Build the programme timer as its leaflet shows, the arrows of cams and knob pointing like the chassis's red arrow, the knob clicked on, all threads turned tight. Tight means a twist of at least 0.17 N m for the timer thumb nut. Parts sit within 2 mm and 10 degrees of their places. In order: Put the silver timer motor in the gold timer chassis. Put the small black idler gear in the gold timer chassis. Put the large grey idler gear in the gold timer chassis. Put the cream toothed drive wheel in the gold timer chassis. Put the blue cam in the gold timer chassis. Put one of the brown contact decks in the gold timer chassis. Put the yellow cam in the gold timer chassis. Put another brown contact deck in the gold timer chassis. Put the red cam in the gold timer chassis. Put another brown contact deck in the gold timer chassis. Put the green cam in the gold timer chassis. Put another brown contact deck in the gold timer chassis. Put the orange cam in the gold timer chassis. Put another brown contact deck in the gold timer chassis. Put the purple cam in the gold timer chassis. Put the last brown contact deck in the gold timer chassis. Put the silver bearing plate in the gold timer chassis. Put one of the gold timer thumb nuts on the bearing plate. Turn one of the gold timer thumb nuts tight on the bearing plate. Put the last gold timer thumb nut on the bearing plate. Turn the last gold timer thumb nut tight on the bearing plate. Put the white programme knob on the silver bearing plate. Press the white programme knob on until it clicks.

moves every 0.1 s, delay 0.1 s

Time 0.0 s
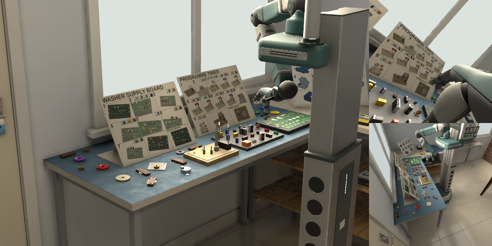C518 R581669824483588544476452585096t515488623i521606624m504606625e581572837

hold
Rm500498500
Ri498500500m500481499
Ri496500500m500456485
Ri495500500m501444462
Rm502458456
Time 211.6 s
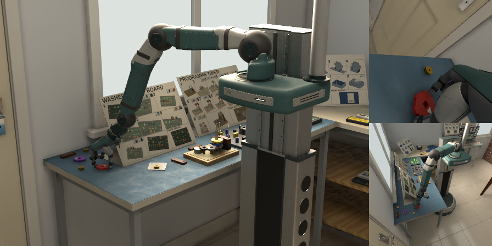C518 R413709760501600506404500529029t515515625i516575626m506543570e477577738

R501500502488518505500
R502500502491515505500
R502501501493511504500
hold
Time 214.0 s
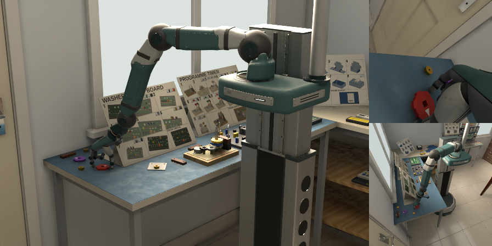C518 R413709761502599513402499520041t515508625i516585626m506543574e476577738

R502501496520476500500
R502502496521477502500
R503502496521479503500
R503502497520482504500
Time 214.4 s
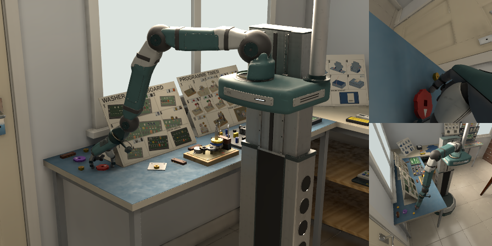C518 R413709760491589545402500480041t515508625i516585626m506543574e475579735

R502502498516487505500
R501501499511492504500
R501501499506496502500
hold
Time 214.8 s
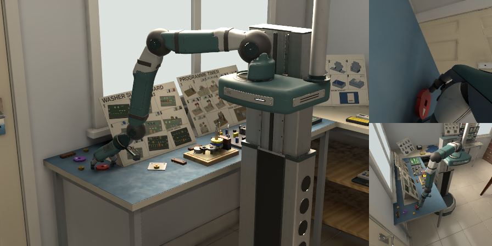C518 R414709760478578559407500464041t515508625i516585626m506543574e475581734

hold
hold
R501500500503498501500t500501500
R501500499505497502500t500502500i500499500m500500498
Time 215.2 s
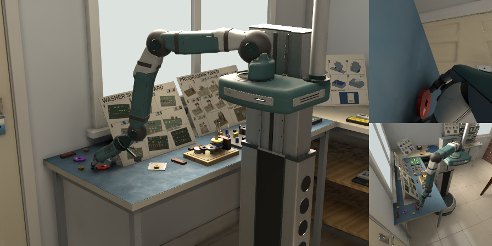C518 R414709760476576560407500463041t515508625i516585626m506543574e475582734

R501501499504498502500t500501500i499500500m500501500
Rt500501500i500499500m500500499
Rt500501500i500499500m500500498
R500500500500500500500
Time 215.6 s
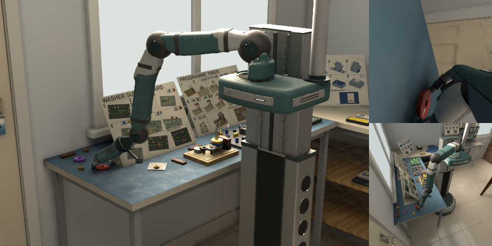C518 R414710760473573563408500460040t515509625i515584626m506544572e475583734

Rt500503500i500497500m500500502
Rt500503500i500497500
Rt500503500i500497500
Rt500503500i500496500
Rt500503500i500495500
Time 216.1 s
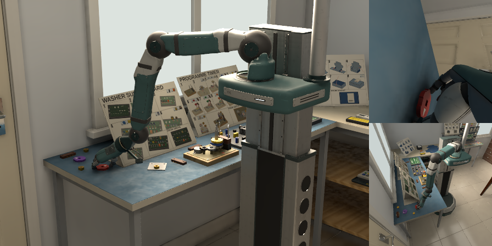C518 R414710760473573563408500460036t515512625i515582626m506544574e475583734

Rt500503500i500495500
Rt500504500i500494500
Rt500504500i500499500
Rt500502499i500496499m500500499
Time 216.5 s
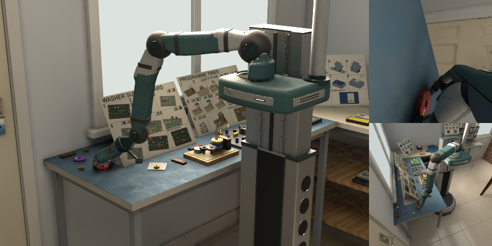C518 R414710760473573563408500460030t515515625i515576626m506544574e475583734

Rm500500497
R500499500t500503499i500494499
R499499500495503498500i500496500m500500497
R498498501490507496500
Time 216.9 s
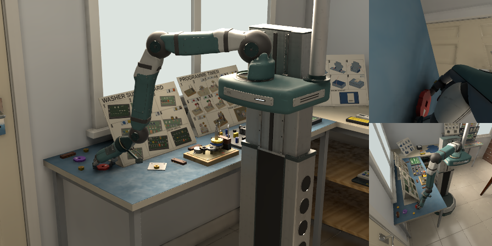C518 R414710760473574562408500461030t515514624i515575625m506544572e475583734

R498497502486511495500
R498498502483513495500
R498498502482515495500
R498498502482517496500
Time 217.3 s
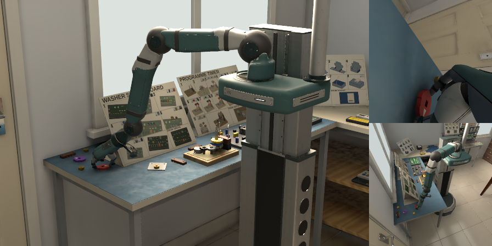C518 R414709760488587548403499476030t515515624i515576626m506544571e475579735

R498499502483518498500
R499499503484518499500
R499499503485518500500
R500499503485519501500
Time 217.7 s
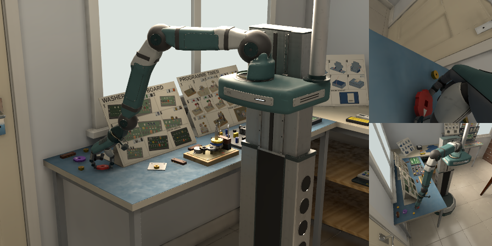C518 R413709760500596526400500503030t514515624i515576626m506544571e476577736

R500499502485519502500
R500500502486519503500
R500500502487520504500
R501500503487520505500
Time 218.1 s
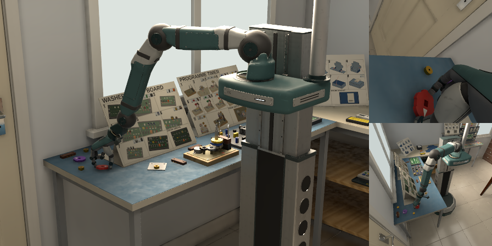C518 R413709760501600505405500531030t514515624i515576626m506544571e476577738

R502500503488519506500
R502500502488518506500
R502501501490515506500
R501501501493511505500
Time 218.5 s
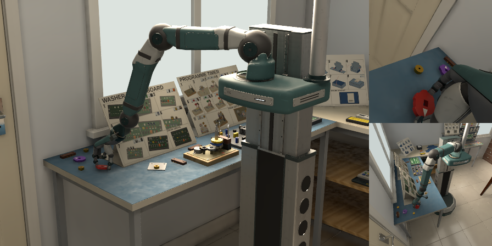C518 R413709760492599488417500556030t514515624i515576626m506544571e477577739

hold
R500500500499502501500
hold
hold
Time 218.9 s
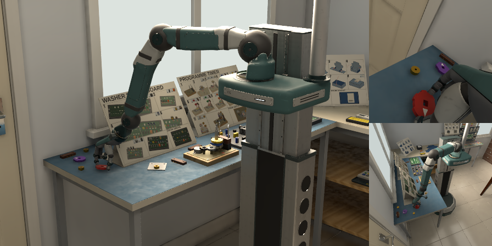C518 R413709760487598484422500562030t514515624i515576626m506544571e477578740

Rt500503500i500497499
Rt500501500i500499500
Rt500499500i500501500
Rt500497500i500503500
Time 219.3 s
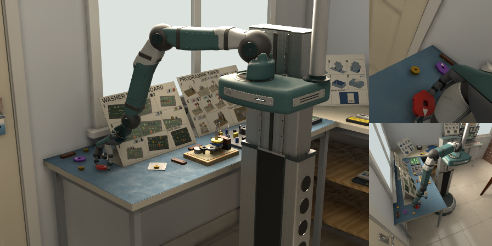C518 R413709760487598484422500562031t514514624i515577626m506544571e477578740

Rt500495500i500505500
Rt500494500i500507500m500500502
Rt501499500m500500503
Ri501502500
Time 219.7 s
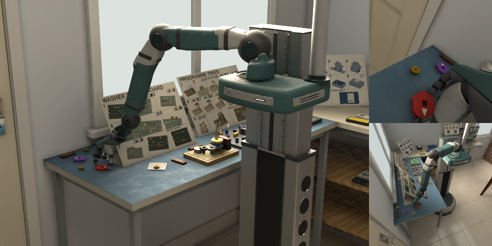C518 R413709760487598484422500562039t514509624i515582626m506544571e477578740

Rm500500502
Ri500499500
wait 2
R500501498502497498500t500498501i500501500
R499501497503495497500
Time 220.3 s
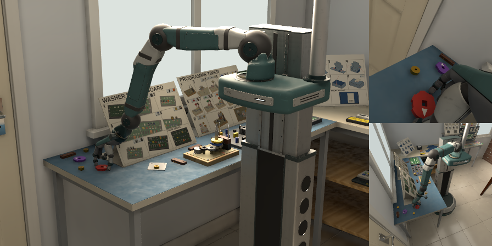C518 R413709760487598484421500562037t515511624i515583626m506544574e477578740

R499500498502496498500t500499500
R500500499i500501500
hold
hold
Rt500505500i500496500
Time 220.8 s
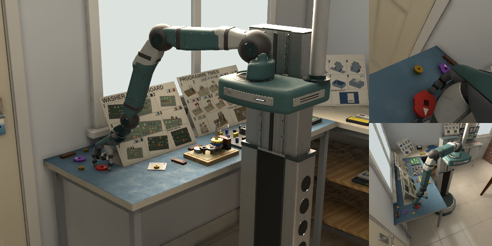C518 R413709760491599486419500558039t515509624i515584626m506544574e477578739

hold
Rt500505500
Rt500504500i500495500
Rt500503500i500495500
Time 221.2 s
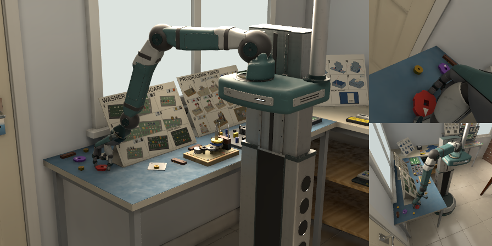C518 R413709760490599486419500558033t515514624i515581626m506544574e477578739

Rt500503500i500495500
Rt500504500i500499500
Rt500503500i501496500
Rt500506499i501492499m500500497
Rt500508499i501489498
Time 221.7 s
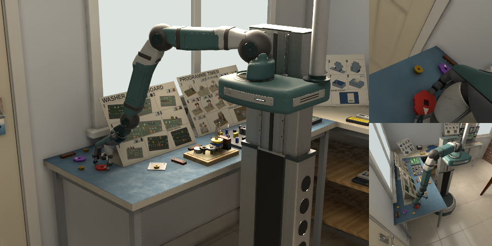C518 R413709760490599486419500558029t515516624i515578626m506544574e477578739

R500499500m500500497
R500491500t501510499i501490499m500500497
R501481499m500500497
R508475497m500500497
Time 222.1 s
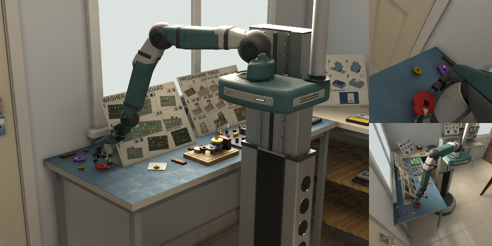C518 R413707760490599486419500558029t515516624i515576625m506544570e477576739

R519474493
R537482486m500500497
R552491480
R560497477500501500500
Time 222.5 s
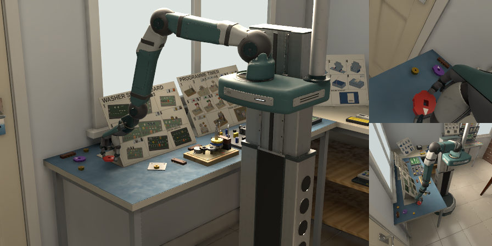C518 R428698754490599486419500558028t515517624i515576626m506544566e479561739

R562500477m500500497
R562501477
R562501476500501499500
R563501476m500501499
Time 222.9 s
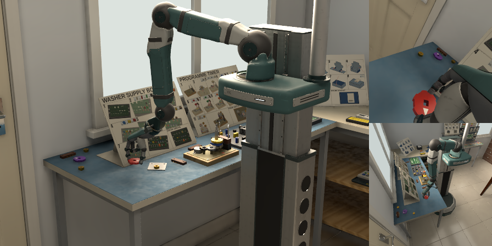C518 R451698746490599487419500559028t515517624i515576626m506544563e480558739

R563501480499502499500
R560501497499508500500
R556501516500513500500
R547500536500518500500
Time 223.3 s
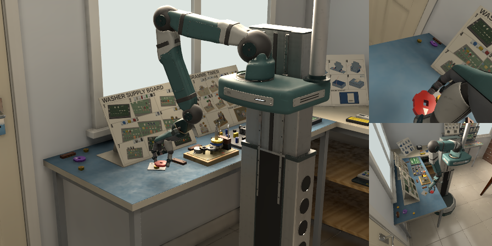C518 R477698741489598487424500566029t515517624i515576626m506545563e481562743

R540500549500522499500
R538501552500522499500
R538501547500521499500
R533500534500516500500
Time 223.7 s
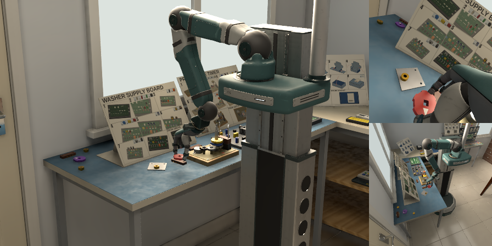C518 R494698760485598490447500585029t515517624i515576626m506545563e495564763

R525500521501511500500
R514500511
hold
R501500502500500499500
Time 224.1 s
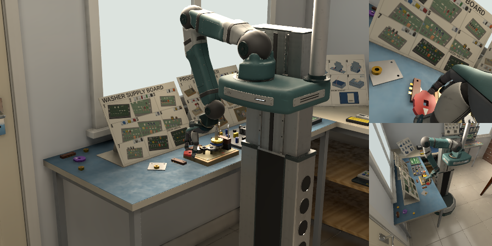C518 R502698768484599493459500591029t515517624i515576626m506545563e505565773

hold
hold
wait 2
R500498499
R500493499e500494500
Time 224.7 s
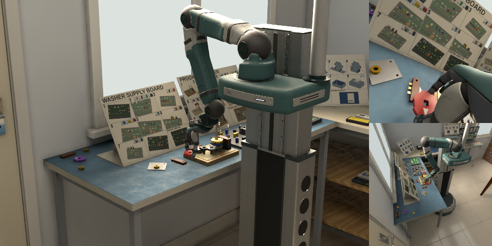C518 R502698768485599493459500591029t515517624i515576626m506545563e506564773

R500486500e500486500
R500479500e500479500
R500474500e501474499
R500475500e501475499
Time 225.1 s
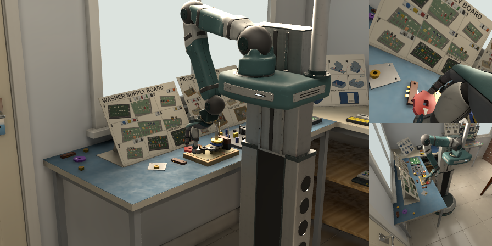C518 R502692768485599493459500591029t515517624i515576626m506545563e506559773

R500481500e500481500
R500481500e500481500
R500481500t502510499e500482500
R500480500e500481500
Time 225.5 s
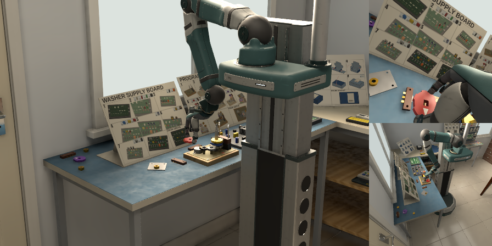C518 R502681768485599493459500591029t515517624i515576626m506545563e506547773

R500479500e500479500
R500480500e500480500
R500481500e500481500
R500483500e499484501
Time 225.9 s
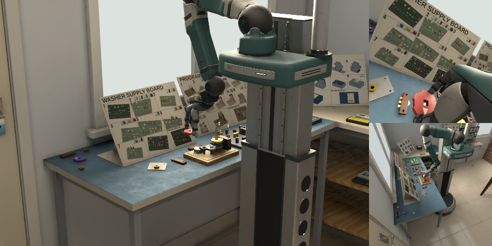C518 R503674768485599493459500591029t516517625i515576626m506545563e506540773

R500488500e499489501
hold
hold
hold
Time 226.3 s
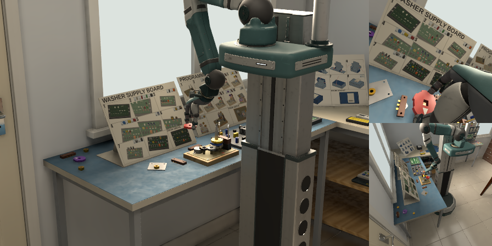C518 R503669768485599493459500591029t516517625i515576626m506545563e506536774

hold
hold
B498500500
B489500500
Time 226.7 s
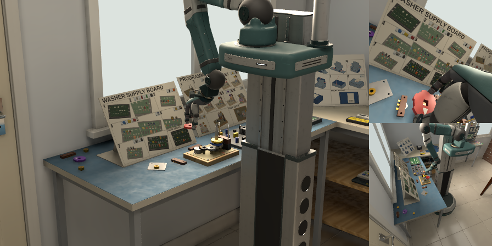C518 R503669768485599493459500591029t516517625i515576626m506545563e506536774

B474500500
B458500499
B448500499
B444500499
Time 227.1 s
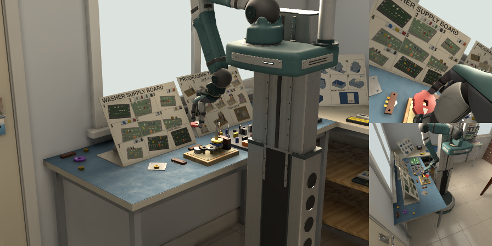C518 R512669777485599493459500591029t517517625i515576626m506545563e513536780

B447500500
B455500500
B468500500
B485500499
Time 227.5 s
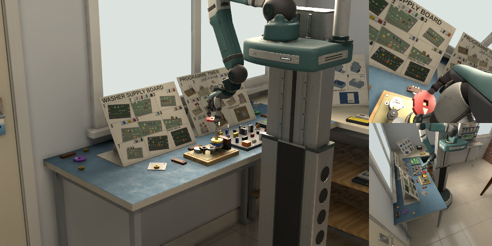C518 R527669792485599493459500591029t516517625i515576626m506545563e529536796

hold
hold
Rt499510498
hold
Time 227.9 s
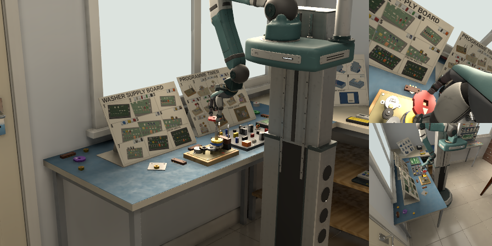C518 R528669792485599493459500591029t516517625i515576626m506545563e532536798

hold
hold
hold
hold
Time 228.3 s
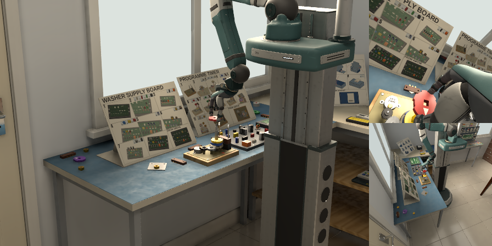C518 R528669793485599493460500591029t515517624i515577626m506545563e532536798

hold
R503505503500501500500
R505509505500502499500t501509499
R506510506
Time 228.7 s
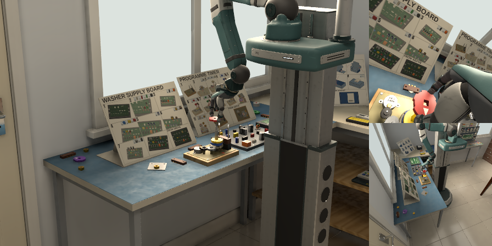C518 R529670793485599493460500592029t515517624i515577626m506545563e532536799

R505507505501502500500
R503504503
hold
hold
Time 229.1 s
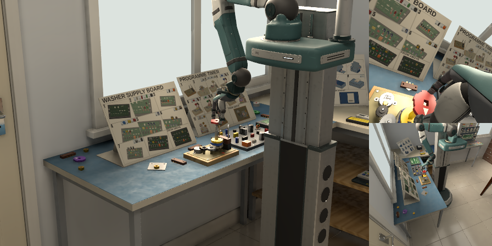C518 R531673795485599494462500593029t515517624i515576626m506545563e534540801

hold
R500502500
R500504499499499499500
R499504499
R500504500
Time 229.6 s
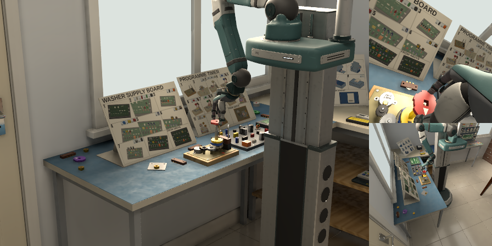C518 R531674795486599494462501592029t515517624i515576626m506545563e534540801

hold
hold
hold
R500502499
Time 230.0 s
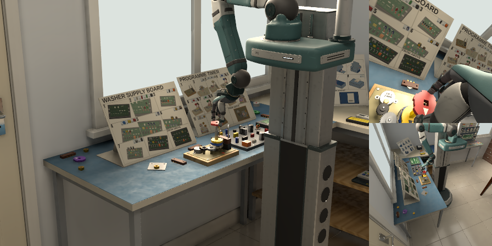C518 R531675795486599493462501592029t515517624i515576626m506545563e534541801

R500505499500501501500
R500508500
R500510501
R500511500t502510499i500490498
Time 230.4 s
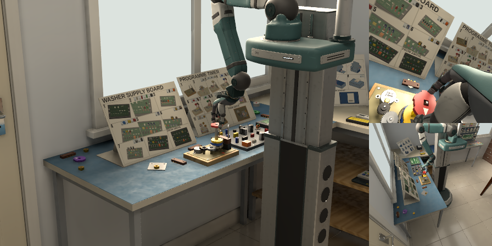C518 R531677795485599493462501593029t515517624i515576626m506545563e534544801

R500511500
R499513500
R500516500
R500520500
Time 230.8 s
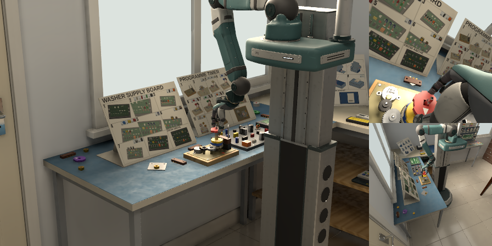C518 R531684795485599493462501593029t516517624i514576625m506545563e533551802

R500522500
R500518500
R500512500
hold
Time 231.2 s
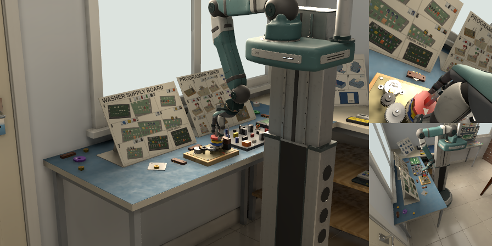C518 R531691795485599493462501593029t516517624i514576625m506545563e533557801

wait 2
R500501500t500507499i501493499
Rt500502500i500498500
Rt500499500i500501500
Rt500497500i500503500
Rt500495500i500505500
Rt500494500i501506500m500499505
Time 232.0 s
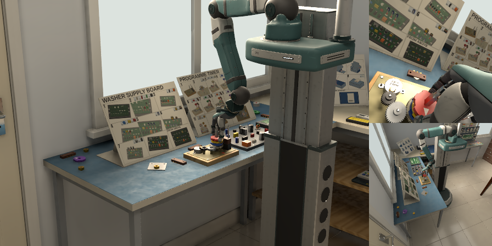C518 R531692795485599493462501593032t516514624i514579625m506545563e533558801

Rt500497500i501504500m500498507
Rm500498508
R500498500t499500500m500500506
R500490500m500501505
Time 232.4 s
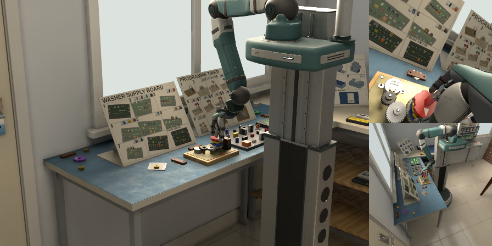C518 R531692795485599493462501593038t516510624i515583625m506542570e533559801

R500482500
R500477499
R500476499
R500476500
